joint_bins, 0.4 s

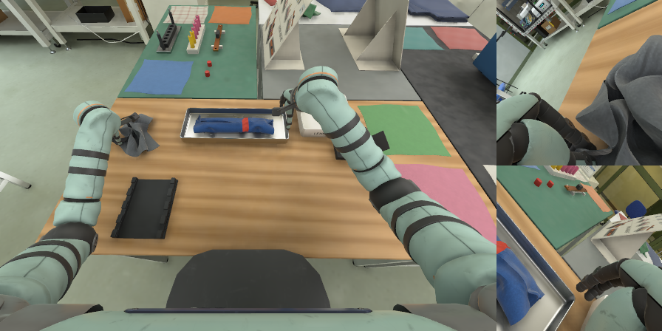R joints 48 25 -25 105 56 -112 74, 564 -116 937, 8 1 -100, 99 9 8, 74, tips 13 -4 105, 18 82 105, 3 82 105. L joints 28 31 5 92 33 -111 89, 537 450 841, 3 4 -100, -58 -81 -5, 0, tips 10 -33 105, 17 -42 105, 4 -41 105. Torso joints 239. Base. Head 0 52. Camera 134 1 1349, 51 0 -86, 0 -100 0

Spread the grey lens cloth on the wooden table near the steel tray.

128 128 128 128 128 127 128 236 128 128 128 128 128 128 128 128 128 131 129 131 133 135 116 130 0 128 128 128 128 128 128 128 128 128 128 128 128 128 128 128
